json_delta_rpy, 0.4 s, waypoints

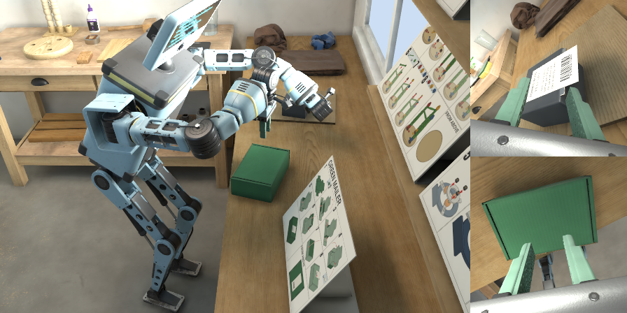R 503 -22 1037, -1 1 -100, -2 -100 -1, 36. L 560 453 923, -41 87 -28, 56 0 -83, 45. Base. Camera 916 -1368 1938, -30 76 -58, 94 34 -4

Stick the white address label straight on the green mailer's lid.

{"right": {"position": {"x": 1.1, "y": 0.5, "z": -0.5}, "rotation": {"roll": 0.2, "pitch": -0.1, "yaw": -0.2}}, "left": {"position": {"x": 5.0, "y": 37.0, "z": -28.3}, "rotation": {"roll": -0.5, "pitch": -0.1, "yaw": -0.3}}, "base": {"forward": -0.5, "left": 0.6, "turn_left": 0.0}}
